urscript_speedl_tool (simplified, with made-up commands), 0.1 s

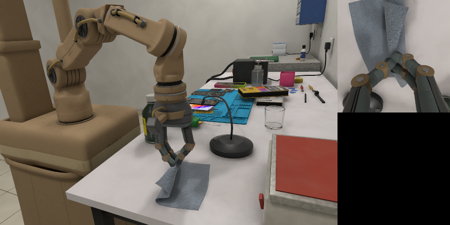R -3 233 403, 1 100 0, -94 1 34, 0, tips 0 -5 123, 10 4 124, -10 3 124. Camera 286, -2 32 95, 100 8 0

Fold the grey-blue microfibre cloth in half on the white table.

speedl(in_tool([-0.001, -0.056, 0.066, 0.00, 0.00, 0.00]), a=5)
rq_move(255)
set_thumb([0.000, 0.000, 0.000])
set_index([0.000, 0.000, 0.000])
set_middle([0.000, 0.000, 0.000])
